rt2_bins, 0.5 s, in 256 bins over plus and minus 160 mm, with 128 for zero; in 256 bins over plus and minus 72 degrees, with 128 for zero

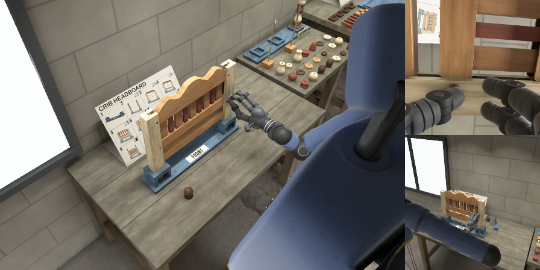R 726 -311 936, 98 18 8, -8 -1 100, 19, tips 0 -21 176, 15 20 178, -15 21 178. Base. Camera -76 416 1889, 55 -39 -74, -57 -82 1

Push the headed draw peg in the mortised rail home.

0 118 126 128 128 128 128 219 128 127 128 128 128 128 128 128 128 128 128 128
